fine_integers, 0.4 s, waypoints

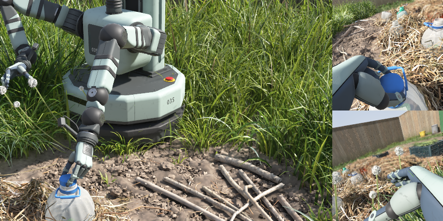R 459 -92 319, 29 90 -33, 96 -27 12, 81, tips 13 -10 103, 18 89 104, 3 90 105, -11 90 102. L 689 420 207, 53 -26 -81, -45 -89 0, 26, tips 15 -13 104, 15 -65 106, 6 -38 52, -9 -37 47. Camera 1558 1480 1013, -72 -57 -40, -63 78 2
45904,-9152,31902,-16650,-13703,-12884,8060,1252,-1033,10330,1775,8897,10428,330,8961,10529,-1055,8988,10218,68867,42048,20733,27845,-6597,9071,2638,1486,-1277,10438,1528,-6536,10560,559,-3814,5241,-853,-3663,4653

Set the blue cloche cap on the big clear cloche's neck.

45925,-9152,31875,-16660,-13710,-12882,8060,1251,-1032,10330,1776,8896,10428,329,8961,10529,-1056,8988,10219,68865,42192,20338,24961,-11749,8106,1154,1606,-4854,9239,1692,-3124,9357,562,-3816,5233,-851,-3622,4651
